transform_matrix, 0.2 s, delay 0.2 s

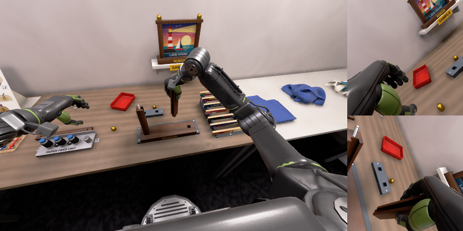R 535 -80 204, 10 -12 -99, 77 64 0, 23, tips 15 28 124, 21 66 125, 4 66 125, -12 59 122, -28 61 110. L 458 292 223, 41 -10 -91, -88 21 -42, 49, tips 14 -15 124, 20 -78 126, 4 -79 125, -12 -79 122, -28 -81 109. Base. Camera 101 -11 553, 66 -10 -74, -15 -99 0
right matrix: -0.636 0.765 0.099 0.535 0.756 0.644 -0.116 -0.080 -0.153 0.001 -0.988 0.204; gripper: 0.023; thumb: 0.015 0.028 0.124; index: 0.021 0.066 0.125; middle: 0.004 0.066 0.125; ring: -0.012 0.059 0.122; little: -0.028 0.061 0.110
left matrix: -0.234 -0.880 0.412 0.458 -0.972 0.212 -0.100 0.292 0.001 -0.424 -0.905 0.223; gripper: 0.049; thumb: 0.014 -0.015 0.124; index: 0.020 -0.078 0.126; middle: 0.004 -0.079 0.125; ring: -0.012 -0.079 0.122; little: -0.028 -0.081 0.109
base: 0.000 0.000 0.000

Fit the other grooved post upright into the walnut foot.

right matrix: -0.387 0.920 0.055 0.505 0.909 0.391 -0.145 -0.112 -0.155 -0.006 -0.988 0.205; gripper: 0.009; thumb: 0.016 0.041 0.120; index: 0.020 0.057 0.123; middle: 0.004 0.061 0.124; ring: -0.012 0.060 0.122; little: -0.028 0.062 0.110
left thumb: 0.015 -0.015 0.124
